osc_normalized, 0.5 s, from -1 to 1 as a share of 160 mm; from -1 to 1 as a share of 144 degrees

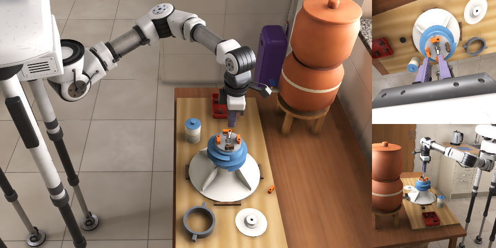R 694 -235 271, -1 1 -100, -29 -96 0, 21. Camera 326 -967 1078, 20 67 -72, 96 -29 1

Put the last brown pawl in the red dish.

[-0.117, -0.204, -0.112, -0.001, -0.001, 0.017, 0.62]
